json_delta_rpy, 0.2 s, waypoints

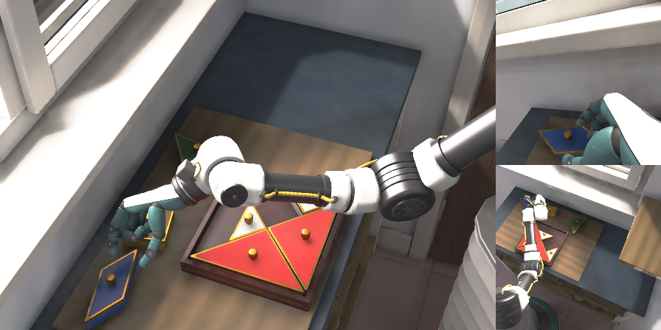R 704 -253 96, 44 60 -67, 80 -59 0, 26, tips 15 18 124, 15 75 125, 6 43 74, -10 40 66, -21 39 59. Base. Camera 678 507 1084, -16 -67 -72, -97 23 0

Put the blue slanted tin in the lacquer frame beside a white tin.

{"arm": {"position": {"x": 31.1, "y": 7.6, "z": -12.4}, "rotation": {"roll": -0.3, "pitch": -0.1, "yaw": 0.8}, "thumb": {"thumb_x": -0.3, "thumb_y": -0.5, "thumb_z": 0.2}, "middle": {"middle_x": 0.0, "middle_y": 0.0, "middle_z": -0.5}, "ring": {"ring_x": 0.0, "ring_y": -0.1, "ring_z": 0.0}, "little": {"little_x": 0.2, "little_y": 0.0, "little_z": 0.1}}, "base": {"forward": -0.3, "left": 0.0, "turn_left": 0.0}}
